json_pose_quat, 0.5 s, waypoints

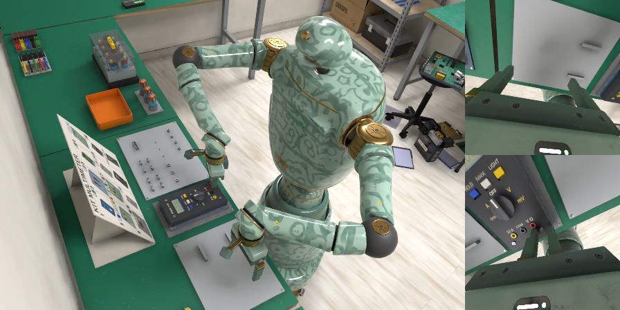R 413 -52 862, 0 -1 -100, -32 -95 1, 19. L 497 279 927, 0 0 -100, -4 -100 0, 110. Base. Camera 881 688 1953, -40 -55 -73, -85 52 8
{"right": {"position": [0.413, -0.052, 0.862], "rotation": [0.003, 0.987, -0.161, 0.000], "gripper": 0.019}, "left": {"position": [0.497, 0.279, 0.927], "rotation": [0.001, 1.000, -0.021, -0.001], "gripper": 0.110}, "base": [0.000, 0.000, 0.000]}

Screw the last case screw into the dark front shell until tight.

{"right": {"position": [0.414, -0.056, 0.862], "rotation": [0.002, 0.975, 0.221, 0.000]}, "left": {"position": [0.497, 0.278, 0.927]}}
